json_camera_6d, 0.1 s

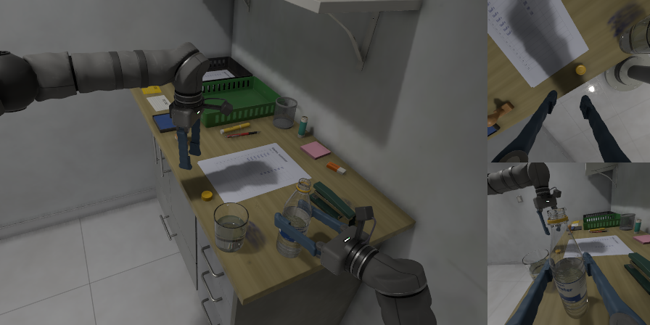R 109 116 709, -62 -37 69, 78 -33 53, 58. L -143 -15 851, -8 79 60, -25 57 -78, 50. Camera 619, 8 -79 -60
{"right": {"position": [0.109, 0.116, 0.709], "rotation": [-0.030, -0.871, -0.491, 0.782, -0.326, 0.531], "gripper": 0.058}, "left": {"position": [-0.143, -0.015, 0.851], "rotation": [0.964, 0.214, -0.156, -0.253, 0.570, -0.782], "gripper": 0.050}}

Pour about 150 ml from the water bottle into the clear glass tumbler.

{"right": {"position": [0.109, 0.116, 0.709], "rotation": [-0.032, -0.870, -0.492, 0.783, -0.328, 0.529], "gripper": 0.088}, "left": {"position": [-0.143, -0.015, 0.851], "rotation": [0.964, 0.214, -0.156, -0.253, 0.570, -0.782], "gripper": 0.050}}
